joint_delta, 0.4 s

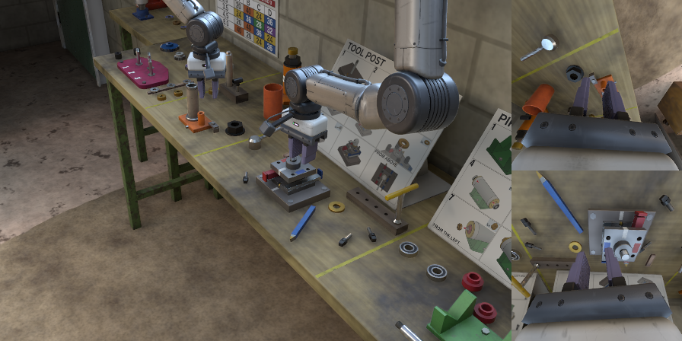R joints -12 25 -82 105 -8 -79 75, -6 -52 139, -1 0 -100, -16 99 0, 28. L joints -52 50 -35 116 -6 -49 115, -39 310 164, 1 0 -100, -79 61 0, 24. Torso joints 711. Base. Camera -717 -904 818, 47 69 -55, 82 -57 -1

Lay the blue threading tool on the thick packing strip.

R473578443494441569488500 L499501501502499499501500 T499 B500500500
